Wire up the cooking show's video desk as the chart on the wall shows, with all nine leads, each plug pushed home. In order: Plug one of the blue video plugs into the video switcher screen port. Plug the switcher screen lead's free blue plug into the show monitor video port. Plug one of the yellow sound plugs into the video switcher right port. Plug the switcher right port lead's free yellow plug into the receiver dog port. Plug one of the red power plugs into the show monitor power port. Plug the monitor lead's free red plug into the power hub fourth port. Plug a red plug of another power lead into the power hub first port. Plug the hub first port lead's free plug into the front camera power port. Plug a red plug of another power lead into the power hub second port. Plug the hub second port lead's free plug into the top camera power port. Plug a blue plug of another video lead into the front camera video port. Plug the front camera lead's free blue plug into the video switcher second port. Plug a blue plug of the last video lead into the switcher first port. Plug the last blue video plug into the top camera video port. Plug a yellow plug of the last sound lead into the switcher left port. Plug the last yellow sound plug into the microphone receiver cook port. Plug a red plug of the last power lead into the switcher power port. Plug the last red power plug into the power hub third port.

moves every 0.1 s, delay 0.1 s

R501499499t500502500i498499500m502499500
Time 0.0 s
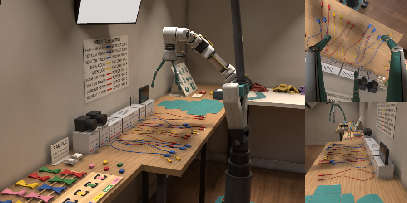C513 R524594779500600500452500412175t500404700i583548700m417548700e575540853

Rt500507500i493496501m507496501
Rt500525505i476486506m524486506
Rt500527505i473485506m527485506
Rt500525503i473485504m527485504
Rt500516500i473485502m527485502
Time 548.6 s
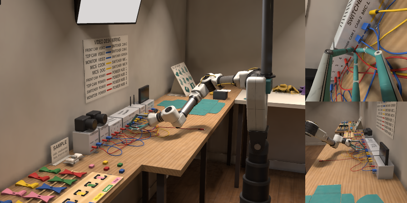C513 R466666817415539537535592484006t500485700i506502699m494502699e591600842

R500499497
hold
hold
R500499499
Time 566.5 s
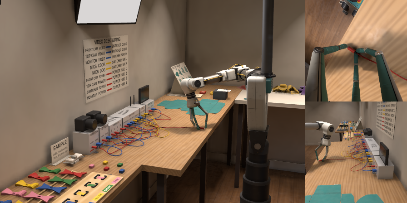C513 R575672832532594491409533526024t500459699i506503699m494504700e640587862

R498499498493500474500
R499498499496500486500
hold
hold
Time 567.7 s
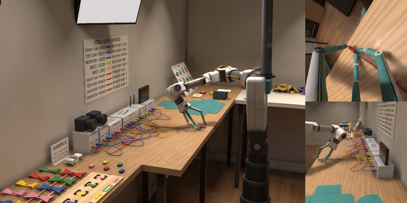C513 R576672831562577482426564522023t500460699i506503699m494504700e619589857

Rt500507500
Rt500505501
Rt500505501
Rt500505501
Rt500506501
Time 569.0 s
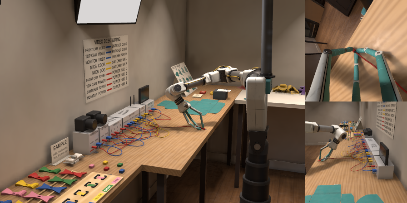C513 R576672831562577482426564522009t500482700i506504700m494505700e619589857

Ri498497499m503493498
Rt500496499i497496499m503492498
Rt500497499i497495498m503491498
Rt500497499i497495498m504491498
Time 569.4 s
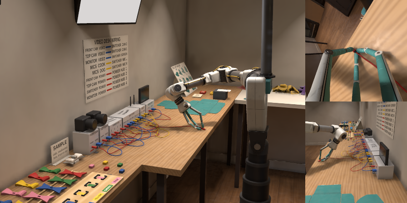C513 R576672831562577482426564522008t500482701i506503700m494503699e619589857

Rt500497498i498500499m504495498
Rt500497498i499502500m504499499
Rt500495499i500503501m504503500
Rt500498502m500504501
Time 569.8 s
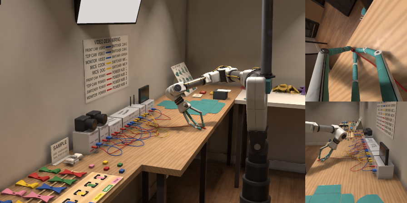C513 R576672831562577482426564522011t500475699i505501699m495499699e619589857

Rt500500502i500501500
Rt500503500m498502500
hold
hold
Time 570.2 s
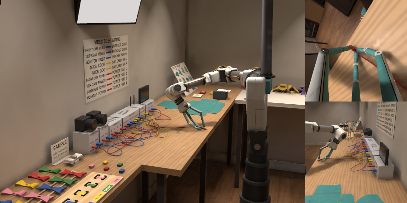C513 R576672831562577482426564522014t500474700i506503700m494503700e619589857

hold
R501498498500493500500e493494498
R500498497500486500500e487489496
R500498495500481500500e484486495
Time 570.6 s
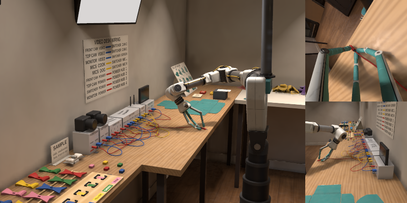C513 R576672831562577482426564521013t500475699i506503700m494503699e619588857

R500498495501480500500e482485494
R500499497501485500500e489489496
hold
hold
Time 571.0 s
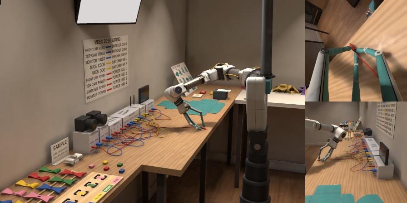C513 R576672831564577496424564505013t500475699i506503700m494503699e613584856

R501499499
hold
hold
hold
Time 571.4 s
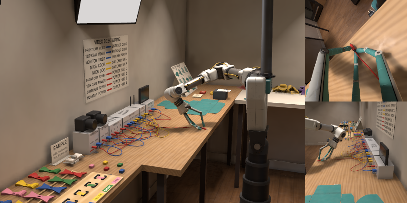C513 R576672831564577498424564503013t500475699i506503700m494503699e613583855

Rt500504501
Rt500505501
Rt500505501
Rt500507500
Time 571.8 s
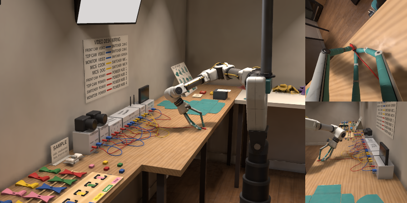C513 R576672831564577498423564503011t500479700i506503700m494503699e613583855

Rt500508499i499500500
Rt500509498
Rt500509498i498498499m501499500
Ri497496498m502498500
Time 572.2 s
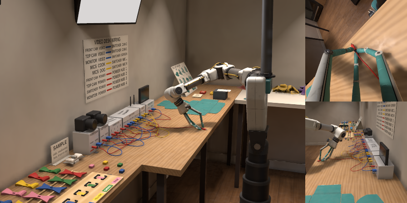C513 R576672831564577497424564503008t500485700i506505700m494504700e613583855

Ri496493497m503496499
Ri495491496m504495498
Ri495489496m505495497
Ri495488496
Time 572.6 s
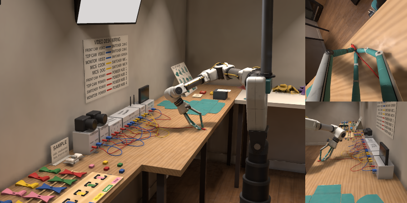C513 R576672831564577497424564503007t500486700i507505700m494503700e613583855

hold
hold
R500497498
R500488498500498501500e500490500
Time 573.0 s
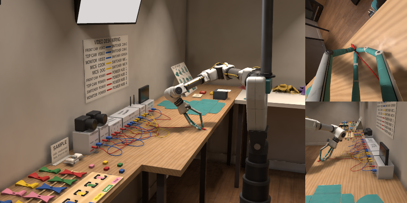C513 R576672831564576498424564503006t500485701i508502700m495502699e613583855

R496477496500494503500e499479499
R484463488499479507500e490464494
R471454480498463510500e481458489
R456456472497449511500e469456480
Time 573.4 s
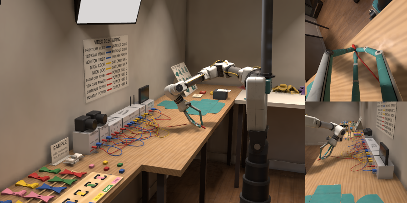C513 R575666830562578502422562497006t500485701i508501699m495501699e612577855

R446464467497442510500e462459474
R437476463497439506500e453472468
R431483460498439503500e452482466
R427489459500440500500e451490463
